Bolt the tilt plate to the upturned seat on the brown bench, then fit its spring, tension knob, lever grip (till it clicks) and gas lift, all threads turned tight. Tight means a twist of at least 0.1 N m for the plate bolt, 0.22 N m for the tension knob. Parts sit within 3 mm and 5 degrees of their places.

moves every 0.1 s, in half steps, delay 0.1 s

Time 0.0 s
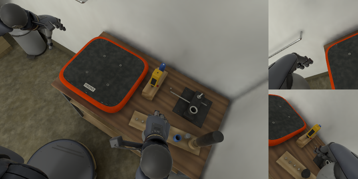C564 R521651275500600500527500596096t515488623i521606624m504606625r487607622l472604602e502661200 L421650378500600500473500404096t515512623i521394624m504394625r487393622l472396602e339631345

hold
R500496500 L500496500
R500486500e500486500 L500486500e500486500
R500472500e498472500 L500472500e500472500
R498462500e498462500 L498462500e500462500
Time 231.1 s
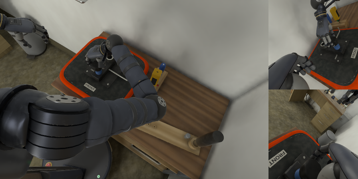C564 R462685366500600501401500513054t515512624i523582626m506581625r490540566l478539559e523638297 L399654373510599504407510464061t515491625i521415626m504415625r488414622l473412609e314644323

R498500500498390500500t500505500i500495500m500495500
R498500500498390500500
R500498500500440500500t500505500i500495500m500495500
R500498500500528500500i500499500m500499500
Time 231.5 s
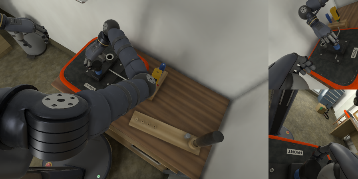C564 R462685366500600500415500447049t516513624i523578626m506578625r490540566l478539559e515634311 L399654373509599504407510464061t515491625i521415626m504415625r488414622l473412609e314644323

R500500498500588500500t500511499i500497499m500497499r500500498l501501498
R502500498500608500500t501517498i499493499m500495499r500500497
R502500498500610500500t503518497m500494498l501501497
R498500498500608500500t504518497i499490499m500491498r500500497
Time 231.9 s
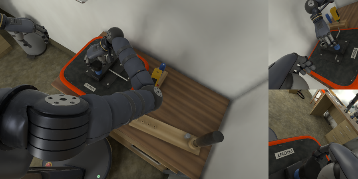C564 R462685366500600500400500507047t513516624i524578625m506577625r490540564l479539558e521637301 L399654373510599504407510464061t515491625i521415626m504415625r488414622l473412609e314644323

R496500498500606500500r500500497l501500498e506532424
R496498498500604502500l500500498e478552427
R498498498500606502500t504518497r500500497l500500498
R496500498500608500500e435564451
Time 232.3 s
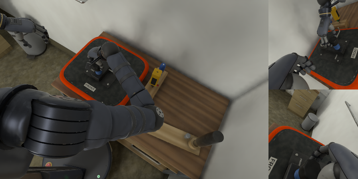C564 R462685366499600499443500582046t514516624i524577626m506577625r490540561l479540555e520647282 L399654373509599504407510464061t515491625i521415626m504415625r488414622l473412609e314644323

R496500498502610498500r500501497l500501498
R496498498502612498500
R496500500500612498500
R496500500500612500500t505518497r500501498l500501498e377544519
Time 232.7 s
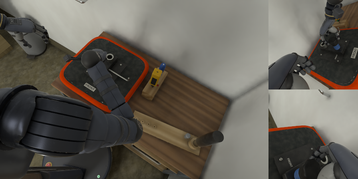C564 R462685366500600500522500597046t514516624i524577626m506577625r490541558l478541553e498661277 L399654373509599504407510464061t515491625i521415626m504415625r488414622l473412609e314644323

R496498500500612500500t503511499i499494499m500495499r500501499l500500499e386526536
R496498502500612498500t500502500i500499500m500499500r500500501l500500501
R494498502500578498500t499499500i500501500m500501500r500499501
R496498500500492498500t500498500i500503500m500503500l500500501e508498502
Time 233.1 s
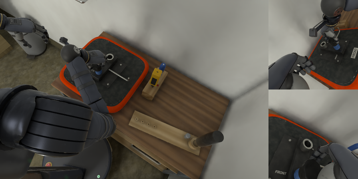C564 R462685366499600500580500560048t513515624i524578626m506577625r490541558l478541552e480664282 L399654373509599504407510464061t515491625i521415626m504415625r488414622l473412609e314644323

R498500500500420498500t501497500i500504500m500503500e589490475
R502500498500394500500t501497500
R502500498500390500500
R500500500500390500500m500501500r500500503l500500502
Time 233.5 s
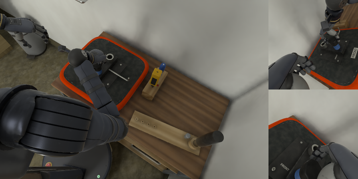C564 R462685366500600500526500596055t514512624i524582626m506581625r490541558l478541553e498660278 L399654372510599504407510464061t515491625i521415626m504415625r488414622l473412609e314644323

R498500500500390500500t501500500r500499504l500500503
R498498500500388502500l501499505
R502498500498390502500r500498503
R504498502500394502500r500500502
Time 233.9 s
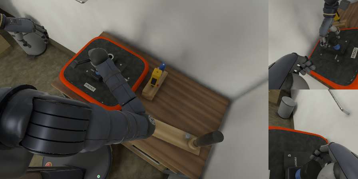C564 R461685366501600500455501589055t515511624i524582626m506582625r490540562l478540557e516650279 L399654373510599504407510463061t515491625i521415626m504415625r488414622l473412609e314644323

R502500502500396502500r500500502l500500501
R500500504500396502500r500500502l500500501
R500498504500394502500r500500502e484478573
R498498502500392502500
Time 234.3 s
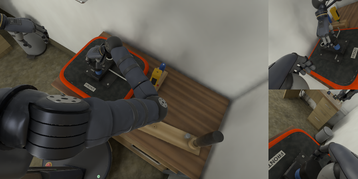C564 R462685366501600500402501521055t515511624i524582626m506582625r490539565l478540559e524638295 L399654373510599504407510464061t515491625i521415626m504415625r488414622l473412609e314644323

R498498500498390500500t500505500i500495500m500495500r500501501l501499501
R500498500500390500500
R500498502500410500500t500505500i500495500m500495500
R498500500498490500500i500499500m500499500
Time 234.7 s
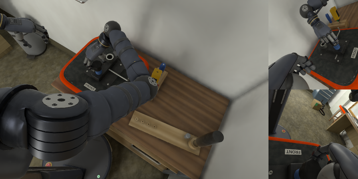C564 R462685366499600501415500447049t515514624i524578626m506578626r490540566l479539560e515633313 L399654373509599504407510464061t515491625i521415626m504415625r488414622l473412609e314644323

R498500500498570498500t500510499i499496499m500496499r500501498l500500498
R502500498500604498500t501517498i499493499m500494498r500500497l500500497
R502500496500610500500t503518497i499493499m500493498l501500497
R500500496500610500500t504519497i499491499m500491498r500500497l501500497
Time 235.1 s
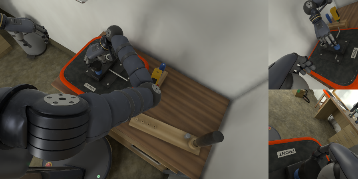C564 R462685367500600500400500509046t513516624i524578625m506577625r490540563l479539557e522637299 L399654373510599504407510464061t515491625i521415626m504415625r488414622l473412609e314644323

R498500496500606500500i499490499r500500497
R496500496502606500500l500500498e492542424
R496500496502606500500t505518497r500500497l500500498e464560432
R496500496500608500500
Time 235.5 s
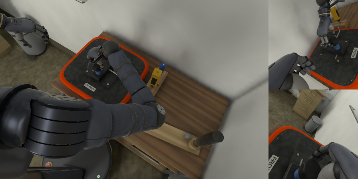C564 R462685367500600500430501571046t513516624i524577626m506577625r491540561l479539555e524642286 L399654373510599504407510464061t515491625i521415626m504415625r488414622l473412609e314644323

R496500498500610500500t506518497r500501497l500501498
R494500498502612500500
R494500498502612500500
R494500500500612500500r499501499l500501499
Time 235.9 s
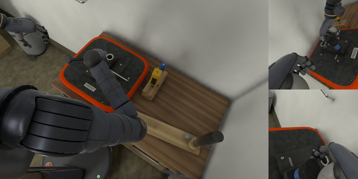C564 R462685366499600500514500599046t513516624i524577626m506577625r491541558l479540552e502659277 L399654373509599504407510464061t515491625i521415626m504415625r488414622l473412609e314644323

R494500500500612498500t504515498i499492499m500493498e377536527
R494500502500612498500t502506500i500497500m500497500r500500499
R494500502500606498500t500499500i500501500m500501500r501499500l500499501e388508546
R494500502500570498500t500498500i500502500m500502500
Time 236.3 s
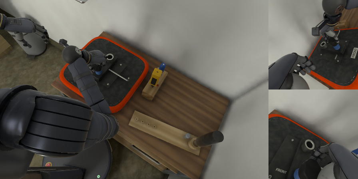C564 R462685366500600500582500557048t512515624i524578626m506577626r490541557l478541552e477664284 L399654373509599504407510464061t515491625i521415626m504415625r488414622l473412609e314644323

R496500502500528498500t501497500i500503500m500503500
R498500500500506500500t501497500i500503500m500502500
Rm500502500
R500498498500496500500
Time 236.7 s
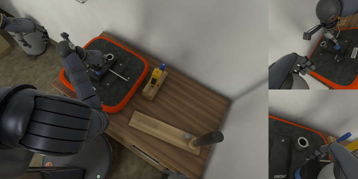C564 R462685366500600500588500547054t513512624i524582626m506581626r491540557l478540553e473664286 L399654373510599504407510464061t515491625i521415626m504415625r488414622l473412609e314644323

R500500500500458500500t500499500
R502500502500414500500t501500500r499500503l501500502
R502500500500394500500r499500504l500500503e618486463
R502500498500390500500r500499504
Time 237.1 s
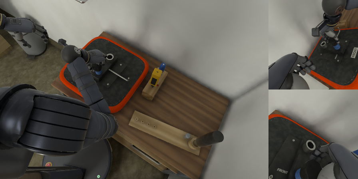C564 R462686367500600499553500585055t514511624i524582626m506582626r490540560l479540554e489663280 L399654373510599504407510464061t515491625i521415626m504415625r488414622l473412609e314644323

R502498498500390502500r500501504
R498498500500390502500t501500500r500500504l500500502
R498498502502390502500
R500498500500390502500
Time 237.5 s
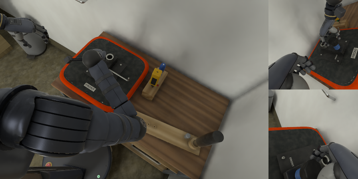C564 R461686366501600500473501596055t515511624i524582626m506582626r490540564l478540557e514652279 L399654373510599504407510464061t515491625i521415626m504415625r488414622l473412609e314644323

R502498500500392502500r500500502l500500502
R504498502500394502500
R502498502500394502500
R500498502500394502500l501499501
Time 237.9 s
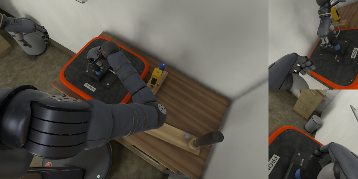C564 R462686366501600500412501547055t515511624i524582626m506582626r490540566l478540559e525639290 L399654373509599504407510464061t515491625i521415626m504415625r488414622l473412609e314644323

R498498502500394502500
R498498502498392502500t500502500i500499500m500498500
R500498500498390502500t500505500i500496500m500495500
R500498500500392500500m500495500
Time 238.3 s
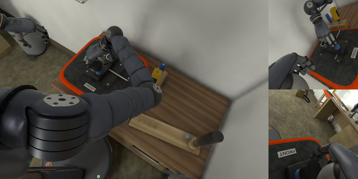C564 R462686366500600500405500467052t515513624i524581626m506580626r490540566l479539559e518634308 L399654373509599504407510464061t515491625i521415626m504415625r488414622l473412609e314644323

R498498502500456500500t500505500i500495500m500495500
R498498500498544500500i500498499m500498499
R502500496500596500500t499510499i500496499m500496499r500500498l500501498
R504500496500610500500t502518497i499494499m500494498r500500497l501500497
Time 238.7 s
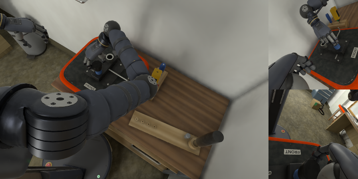C564 R461685367500600500405500470049t514514625i524578625m506577625r490540566l479539559e517634310 L399654373510599504407510464061t515491625i521415626m504415625r488414622l473412609e314644323

R502500498500610500500t504518497i499493499m500493498
R498500498500608500500t505518497i499490499m500490498r500500497l501500497e524522421
R496500498500606500500r500500497e496542422
R496500496500606500500t505518497l500500498
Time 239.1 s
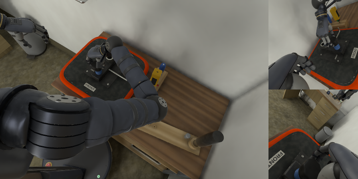C564 R462686367500600500413501549046t513516624i524578625m506576625r491540563l479539556e525639292 L399654373510599504407510464061t515491625i521415626m504415625r488414622l473412609e314644323

R496500496500606500500r500500497l500500498e457556442
R496500498502608500500
R496500498502612500500r499500497l500501498
R494500498500612500500
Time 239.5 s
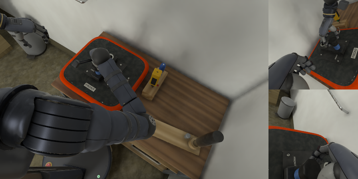C564 R462686366500600500485500599046t514515624i524577625m506576625r491540559l479539553e511654278 L399654373509599504407510464061t515491625i521415626m504415625r488414622l473412609e314644323

R494500500500612500500
R494500500500612498500t505518497r500501498l500501499
R494500500500612498500t503510499i499496499m500496499r500501499e384526536
R494500502500612498500t500501500i500501500m500501500r500500501l500500501
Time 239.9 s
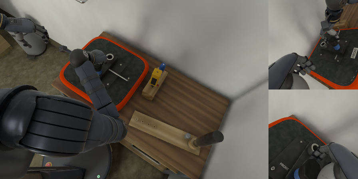C564 R462686366499600500555501583046t514515624i524577625m506576625r490540557l478541552e491663278 L399654372509599504407510464061t515491625i521415626m504415625r488414622l473412609e314644323

R494498502500562498500t500498500i500502500m500502500r500499501l500499501
R496498502500474500500t501497500i500503500m500503500e530498492
R500500500500412500500t501496500i500503500m500502500
R502500498500392500500i500502500
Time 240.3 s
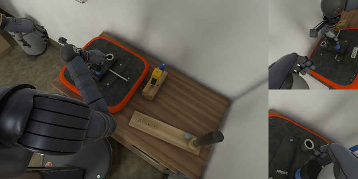C564 R461686367500600500567500574052t514513624i524580625m506580625r490540558l478540553e481664283 L399654373510599504407511464061t515491625i521415626m504415625r488414622l473412609e314644323

R502498498500390500500m500502500e625462477
R500498500502390502500t501500500r500500503l501500503
R498500502500390502500
R498498500500390502500r500499503
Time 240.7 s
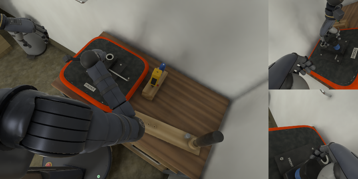C564 R461686366501600499480501598055t514511624i524582625m506582625r490539561l479540555e513653279 L399654373510599504407510464061t515491625i521415626m504415625r488414622l473412609e314644323

R502498500500392502500r500501504l500500502
R504498502500394502500r500501504
R502498504500396502500l500500502
R500498504500396502500r500500502l500500502e500470564
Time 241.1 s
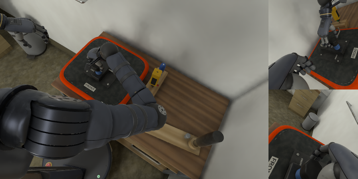C564 R462686366501600500421501561055t515511624i524582625m506582625r490540564l478540557e524642286 L399654373509599504407510464061t515491625i521415626m504415625r488414622l473412609e314644323

R500498502500394502500r500500501
R498498500500392502500l500500502
R500498502500390500500t500505500i500495500m500495500
R500500502498390500500
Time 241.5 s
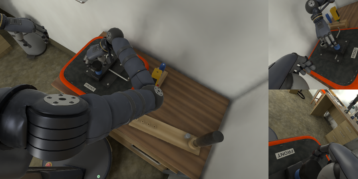C564 R462686366500600501401500486055t515511624i524581625m506582625r490540566l478540559e522636301 L399654373509599504407510464061t515491625i521415626m504415625r488414622l473412609e314644323

R498498502498424500500t500505500i500495500m500495500
R498498500500510500500t500501500i500499500m500499500
R500500498500580498500t499509499i499497500m500497499r500500499l501500499
R504500496500606498500t500516498i499494499m500494498r500500497l501500497
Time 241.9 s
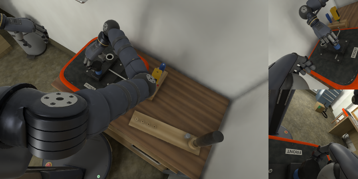C564 R462686367500600500404500472049t514514624i524578625m506577625r490540566l478540559e519635307 L399654373510599504407510464061t515491625i521415626m504415625r488414622l473412609e314644323

R502500498500610500500t503519497i499492499m500493498
R500500498500608500500t505517498r500500497
R496500498500606500500t505517498i499490499m500491498r500500497l500500498e512532419
R496500498502606500500l500500498e486548425
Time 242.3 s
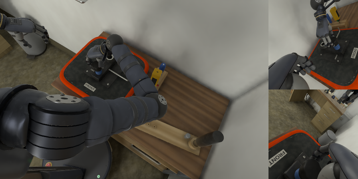C564 R462686367501600499409501542046t513516624i524578625m506577625r490540562l479540557e525638294 L399654373510599504407510464061t515491625i521415626m504415625r488414622l473412609e314644323

R498500498502606500500t504518497r500500497l500500498
R496500498502608500500t505518497r500500497l500501498
R496500498502612500500e416572461
R496500500500612500500r500501498l500501498
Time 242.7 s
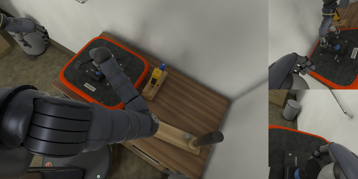C564 R462686366500600500467500594046t513516624i524577626m506576625r490540559l479540554e518648281 L399654373509599504407510464061t515491625i521415626m504415625r488414622l473412609e314644323

R496500500500612500500
R496500500502612500500
R496500500500612498500t503513498i499493499m500494499l500500499e381532529
R496500502500614498500t501504500i500498500m500498500l501500500e388516546
